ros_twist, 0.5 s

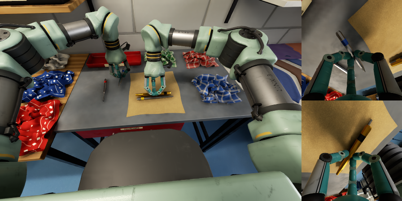R 460 -54 815, -35 0 -94, -94 0 35, 8, tips 0 -17 146, 6 7 143, -6 7 143. L 588 114 828, 0 0 -100, -12 -99 0, 6, tips 0 15 145, 6 -7 142, -6 -7 142. Base. Head -5 51. Camera 102 -6 1212, 62 -5 -78, -8 -100 0

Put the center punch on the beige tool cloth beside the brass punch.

right_twist: {linear: {x: 0.002, y: -0.003, z: -0.004}, angular: {x: 0.00, y: 0.00, z: 0.00}}
right_gripper: {position: 0.000}
right_thumb: {thumb_x: 0.000, thumb_y: 0.000, thumb_z: 0.000}
right_index: {index_x: 0.000, index_y: 0.000, index_z: 0.000}
right_middle: {middle_x: 0.000, middle_y: 0.000, middle_z: 0.000}
left_twist: {linear: {x: 0.000, y: 0.000, z: 0.000}, angular: {x: 0.00, y: 0.00, z: 0.00}}
left_gripper: {position: 0.000}
left_thumb: {thumb_x: 0.000, thumb_y: 0.000, thumb_z: 0.000}
left_index: {index_x: 0.000, index_y: 0.000, index_z: 0.000}
left_middle: {middle_x: 0.000, middle_y: 0.000, middle_z: 0.000}
cmd_vel: {linear: {x: 0.000, y: 0.000}, angular: {z: 0.000}}
head: {pan: 0.00, tilt: 0.00}
